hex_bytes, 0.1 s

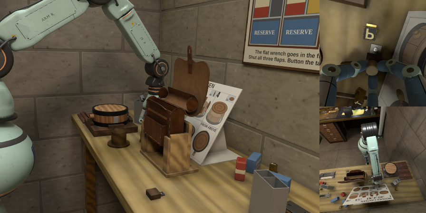R -10 348 1066, -1 100 -1, 99 1 13, 20, tips 0 -20 145, 15 9 144, -15 9 144. Base. Camera 377, 1 23 97, 100 -4 0

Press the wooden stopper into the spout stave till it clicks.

7FE800808800800800FC580084E7DF79F7BE7BE86B7CF7BF800800800
